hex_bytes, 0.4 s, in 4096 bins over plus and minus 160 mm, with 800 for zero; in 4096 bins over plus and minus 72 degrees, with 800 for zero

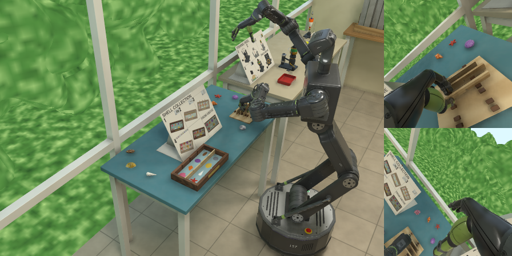R 304 887 2176, 0 100 0, -97 0 24, 96, tips 15 -12 123, 21 106 124, 4 106 125, -13 107 122, -28 104 102. L 355 1354 2136, 0 100 0, 83 0 -55, 12, tips 15 -33 125, 24 -61 125, 6 -59 124, -10 -40 66, -21 -39 60. Base. Camera 1398, 0 57 82, 100 0 0

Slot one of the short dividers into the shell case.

8037FB7FD8008008000008008008008008008008008008008008008008008008007FB80385A800800800DC98008008008008008008037F280F800800800800800800800800800
